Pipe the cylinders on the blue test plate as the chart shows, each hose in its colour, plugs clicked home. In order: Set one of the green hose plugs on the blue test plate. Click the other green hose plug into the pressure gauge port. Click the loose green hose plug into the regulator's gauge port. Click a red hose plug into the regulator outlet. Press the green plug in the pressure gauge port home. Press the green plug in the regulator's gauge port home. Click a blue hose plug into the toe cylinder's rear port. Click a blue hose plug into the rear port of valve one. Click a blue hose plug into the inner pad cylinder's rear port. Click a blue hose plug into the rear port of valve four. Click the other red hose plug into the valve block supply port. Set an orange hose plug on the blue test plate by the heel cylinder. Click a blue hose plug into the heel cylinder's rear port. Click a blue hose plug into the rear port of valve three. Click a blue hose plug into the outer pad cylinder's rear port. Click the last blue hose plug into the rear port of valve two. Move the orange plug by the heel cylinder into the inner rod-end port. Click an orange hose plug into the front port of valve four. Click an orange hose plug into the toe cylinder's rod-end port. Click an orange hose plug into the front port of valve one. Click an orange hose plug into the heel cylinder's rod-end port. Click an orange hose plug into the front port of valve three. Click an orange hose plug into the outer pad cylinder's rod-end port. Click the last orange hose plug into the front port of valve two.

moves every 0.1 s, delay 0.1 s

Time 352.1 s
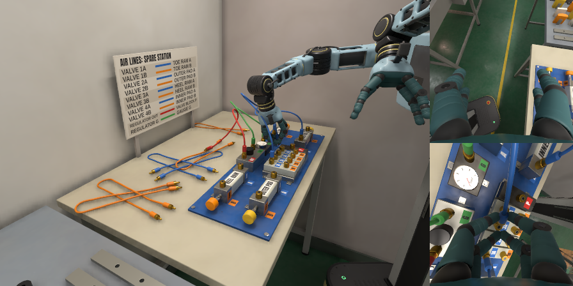C524 R561597478533593517594468493008t519491630i519516631m481503630r481494630e604532514 L601547392477577440406500535111t519566631i519434631m481434631r481566631e629478356

R514494499527469517500t500529481i500456467m500461464r500539466
R515495499526468518500t500530479i500455464m500460460r500540463
R516496500524467519500t500529480m500460461
R517498500523466519500
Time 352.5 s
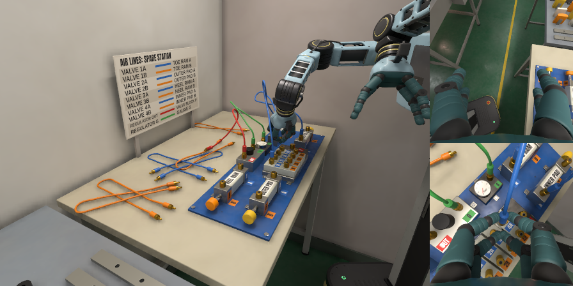C524 R564595478503586551597485520008t518492629i519516631m481503630r481494630e603526512 L601547392477577440406500535111t519566631i519434631m481434631r481566631e629478356

R518501500521466520500
R517503499519468519500
R516505498516472517500
R512505499511479513500
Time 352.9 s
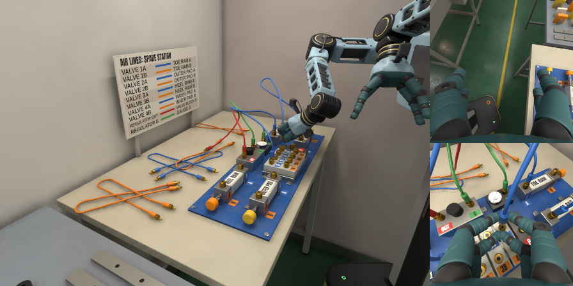C524 R569595478462568563585497553008t518492629i519516631m481503630r481494630e603522510 L601547392477577440406500535111t519566631i519434631m481434631r481566631e629478356

R509504499507486508500t500525485i500460472m500464470r500535472
R505502500504493504500t500520490i500466480m500470478r500529480
Rt500514494i500474487m500477486r500521487
Rt500513494i500476488m500479487r500520488
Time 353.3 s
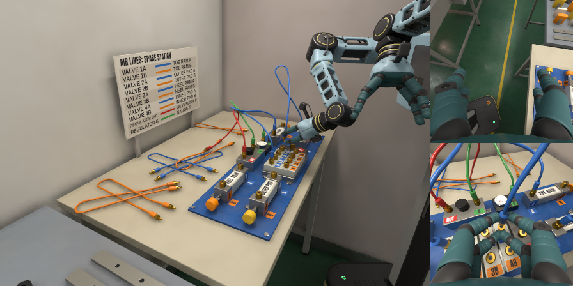C524 R571596478446558561575500566008t518492630i519516631m481503630r481494630e602521507 L601547392477577440406500535111t519566631i519434631m481434631r481566631e629478356

Rt500514493
hold
hold
hold
